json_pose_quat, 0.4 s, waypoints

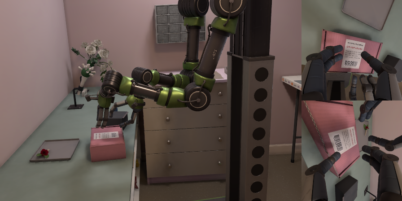R 519 -14 140, 78 0 -63, 63 -9 77, 51, tips 0 -36 146, 12 32 147, -12 32 147. L 598 31 152, 28 -17 -95, 11 -97 20, 42, tips 0 31 146, 12 -29 146, -12 -29 146. Base. Camera 552 1369 614, -14 -95 -27, -99 16 -5
{"right": {"position": [0.519, -0.014, 0.140], "rotation": [0.290, 0.667, 0.608, 0.319], "gripper": 0.051, "thumb": [0.000, -0.036, 0.146], "index": [0.012, 0.032, 0.147], "middle": [-0.012, 0.032, 0.147]}, "left": {"position": [0.598, 0.031, 0.152], "rotation": [0.093, 0.984, 0.069, 0.134], "gripper": 0.042, "thumb": [0.000, 0.031, 0.146], "index": [0.012, -0.029, 0.146], "middle": [-0.012, -0.029, 0.146]}, "base": [0.000, 0.000, 0.000]}

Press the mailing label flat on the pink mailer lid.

{"right": {"position": [0.468, -0.057, 0.156], "rotation": [0.256, 0.729, 0.527, 0.353], "gripper": 0.050, "thumb": [0.000, -0.034, 0.145], "index": [0.012, 0.033, 0.147], "middle": [-0.012, 0.033, 0.147]}, "left": {"position": [0.552, 0.086, 0.169], "rotation": [0.097, 0.956, -0.009, 0.277], "gripper": 0.050, "thumb": [0.000, 0.035, 0.145], "index": [0.012, -0.033, 0.146], "middle": [-0.012, -0.033, 0.146]}}
